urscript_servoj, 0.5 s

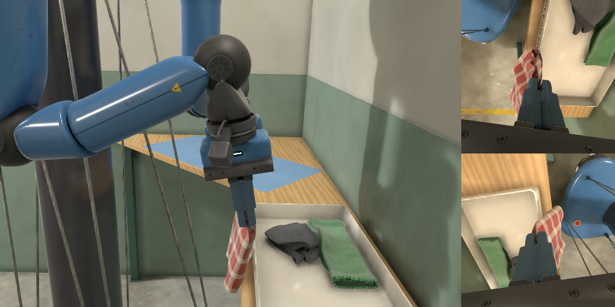R joints -21 -15 131 4 -106 -94, 337 -103 993, 13 12 -98, -89 -43 -17, 3. L joints -53 -10 127 -10 -109 -15, 288 -2 994, 20 0 -98, 89 43 18, 5. Torso joints 805. Base. Camera 537 -586 1241, -41 87 -28, 90 43 2
servoj([-0.3598, -0.2668, 2.2811, 0.0718, -1.8456, -1.6400]) # right
rq_move(248) # right
servoj([-0.9276, -0.1812, 2.2087, -0.1728, -1.9025, -0.2677]) # left
rq_move(242) # left
set_torso([0.805])
set_base([0.000, 0.000, 0.0000])

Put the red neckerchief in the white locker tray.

servoj([-0.3723, -0.2103, 2.0301, 0.0599, -1.7403, -1.6213]) # right
rq_move(255) # right
servoj([-0.7988, -0.1726, 1.9982, -0.0603, -1.7479, -0.3490]) # left
rq_move(255) # left
